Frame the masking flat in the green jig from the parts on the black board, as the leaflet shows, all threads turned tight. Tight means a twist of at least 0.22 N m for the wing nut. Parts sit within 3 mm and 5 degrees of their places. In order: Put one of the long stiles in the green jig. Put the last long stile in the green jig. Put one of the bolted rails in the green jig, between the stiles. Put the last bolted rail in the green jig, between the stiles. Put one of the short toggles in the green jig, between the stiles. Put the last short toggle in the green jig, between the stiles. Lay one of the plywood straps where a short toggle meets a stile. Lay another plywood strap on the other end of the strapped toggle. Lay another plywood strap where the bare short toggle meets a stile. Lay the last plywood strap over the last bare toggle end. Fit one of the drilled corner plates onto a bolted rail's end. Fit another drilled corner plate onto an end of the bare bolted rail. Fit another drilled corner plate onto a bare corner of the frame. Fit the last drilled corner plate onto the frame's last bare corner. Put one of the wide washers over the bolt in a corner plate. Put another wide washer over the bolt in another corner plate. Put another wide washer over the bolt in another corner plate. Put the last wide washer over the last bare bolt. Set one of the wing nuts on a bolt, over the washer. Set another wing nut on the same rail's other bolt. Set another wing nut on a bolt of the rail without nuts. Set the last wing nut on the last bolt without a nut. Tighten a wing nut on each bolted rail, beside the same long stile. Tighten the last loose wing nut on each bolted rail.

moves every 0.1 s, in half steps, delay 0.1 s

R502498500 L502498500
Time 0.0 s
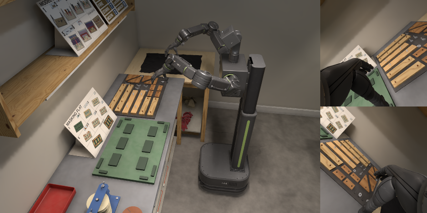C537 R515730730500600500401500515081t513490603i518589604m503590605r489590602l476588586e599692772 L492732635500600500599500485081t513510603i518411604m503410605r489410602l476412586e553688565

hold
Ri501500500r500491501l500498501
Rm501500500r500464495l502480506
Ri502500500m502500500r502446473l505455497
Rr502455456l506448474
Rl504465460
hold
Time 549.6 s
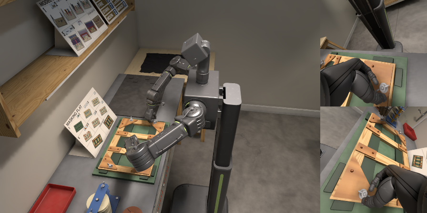C537 R477791598519594529448534422010t515508605i517532594m504529564r492528556l484529550e524710655 L463791499474594478429466439014t514496604i517468594m504471564r493472557l483471551e474704436

L502498502
hold
hold
hold
R502482500t497505499i503532511m500518532r500504500l499502500 L502482500t499494500i501466511m499481532r498487532l500496524
R502464504t497499500i503536511m501541541 L502460498500496502500t499500500i501459511m499458540r495455546l496476540
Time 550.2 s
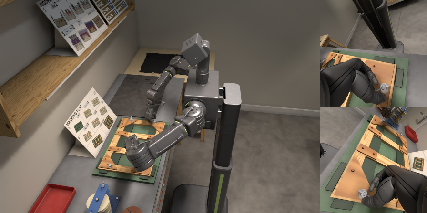C537 R477791598518594529450534421010t515508605i517532594m504529564r492528556l484529550e524710655 L463791499475594477430466437014t514496604i517468594m504471564r493472557l483471551e474704436

R508438521500506500500t498494500i502534509m501546535l500502501 L505432487500482502500t499501500i501466509m499459534r496454540l493455537e519466470
R518424542500512500500i501521502l500501500 L508414475500464500500i501481501r499468516l493460520e535458452
R529416567500518500500r499501500l500501500 L511408465500446500500t500502500i500492500m500485503r501484501l496473502e550458441
R539418587500522498500l500501500 L512412457500436500500r501493500l500490498e564462433
R542422598500524498500r500501500l500501500 L511418453500430500500l500494498e570470437
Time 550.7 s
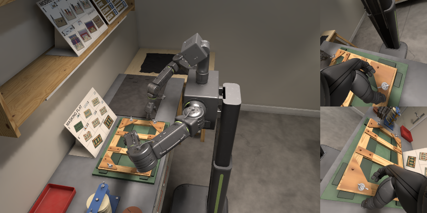C537 R479779604519594528446534423058t513504605i519574606m505574605r492532556l483531550e532704659 L463778496478594473441466427056t513496604i518426605m503429604r489430602l476429593e479698429

R543426604500526498500r500501500l500501500 L511422449500428500500e576474438
R542430602500526500500 L511424449500428498500e579480444
R540434597500524500500 L509430449500432500500l500497499e579484448
R534446581500520500500 L508440457500442498500
R526460562502516498500 L507456467500456500500
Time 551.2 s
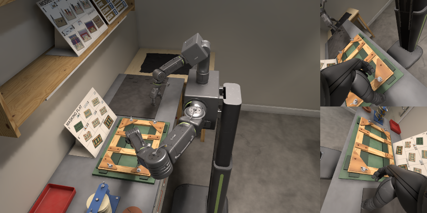C537 R487764624524594524433533434060t513503605i520575606m505575605r492533556l482532550e555695663 L466762486493594467483466408060t513497604i518424605m503424606r490424602l477424591e495693416

R516476537 L504474480500474498500
L501488490
hold
R500498502500500500500
R502498500
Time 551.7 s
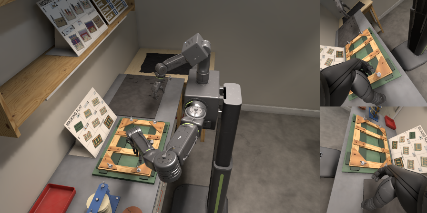C537 R490759632526594523429534439060t513503605i520575606m505575605r492533556l482533550e562693662 L466756482501594466501466406060t513497604i518424605m503424606r490424602l477423591e501692413

hold
hold
hold
hold
hold
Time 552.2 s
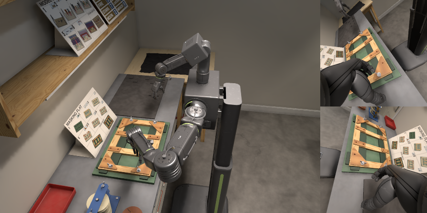C537 R490759632526594522429534439060t513503605i520575606m505575605r492533556l482533550e562693662 L466756481501594466501466406060t513497604i518424605m503424606r490424602l477423591e501692413

hold
hold
hold
hold
hold
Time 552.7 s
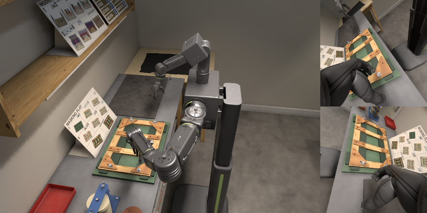C537 R490759632526594522429534439060t513503605i520575606m505575605r492533556l482533550e562693662 L466756482501594466501466406060t513497604i518424605m503424606r490424602l477423591e501692413

done
